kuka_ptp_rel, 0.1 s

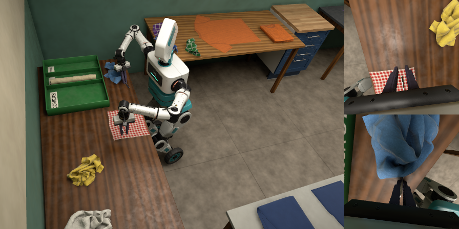R joints 72 99 -80 142 98 -74 -53, 248 -293 16, -2 26 -97, -100 -7 1, 9. L joints 107 43 -98 79 102 -97 -68, 531 280 138, 0 0 -100, 97 -25 0, 24. Torso joints 265. Base. Camera 1013 1286 1606, -44 -51 -74, -84 54 12

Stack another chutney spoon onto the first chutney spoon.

R: GRIP(0.0)
